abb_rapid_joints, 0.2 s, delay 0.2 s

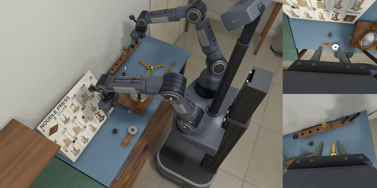R joints -27 37 -28 80 -11 49 21, 605 -193 1003, 33 -7 -94, -20 -98 0, 44. L joints -2 14 -18 91 -16 71 -10, 431 363 1034, -1 0 -100, -1 -100 0, 51. Torso joints 498. Base. Camera -28 857 2077, 29 -51 -81, -87 -48 -1
T_ROB_R: MoveAbsJ [-27.2,37.3,-28.2,80.1,-11.1,48.8,20.8], vmax, fine, tool0;
T_ROB_R: g_MoveTo 44.4;
T_ROB_L: MoveAbsJ [-2.4,13.5,-17.7,91.4,-16.3,71.4,-10.3], vmax, fine, tool0;
T_ROB_L: g_MoveTo 51.3;
Set_torso [498.2];
Set_base [0.0,0.0,0.0];

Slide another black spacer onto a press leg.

T_ROB_R: MoveAbsJ [-12.9,45.3,-25.4,66.8,-7.1,49.4,12.1], vmax, fine, tool0;
